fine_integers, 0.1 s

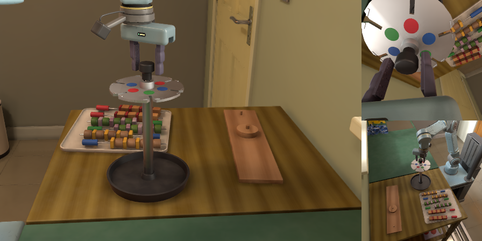R 475 180 275, 0 0 -100, -82 57 0, 45. Base. Camera 473 -604 510, 11 90 -42, 99 -11 2
47549,17968,27490,14620,-27803,8,4547,0,0,0

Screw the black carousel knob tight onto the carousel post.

47186,17115,27540,20094,-24148,15,4548,2,17,-1
